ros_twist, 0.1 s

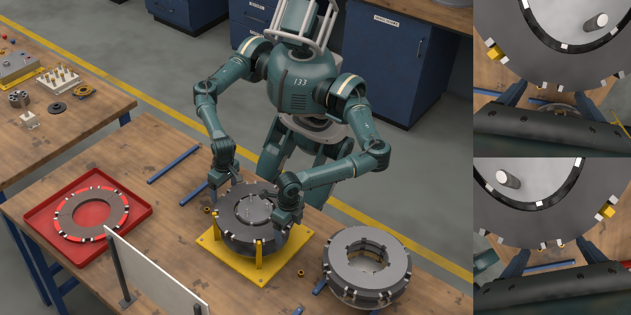R 535 53 145, 0 -3 -100, 100 0 0, 90. L 533 326 145, -1 3 -100, -100 -1 1, 92. Base. Camera 1454 962 1490, -54 -50 -68, -65 76 -3

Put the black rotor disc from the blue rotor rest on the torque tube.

right_twist: {linear: {x: 0.000, y: 0.000, z: -0.120}, angular: {x: 0.00, y: 0.00, z: 0.00}}
right_gripper: {position: 0.089}
left_twist: {linear: {x: 0.000, y: 0.000, z: -0.120}, angular: {x: 0.00, y: 0.00, z: 0.00}}
left_gripper: {position: 0.089}
cmd_vel: {linear: {x: 0.000, y: 0.000}, angular: {z: 0.00}}
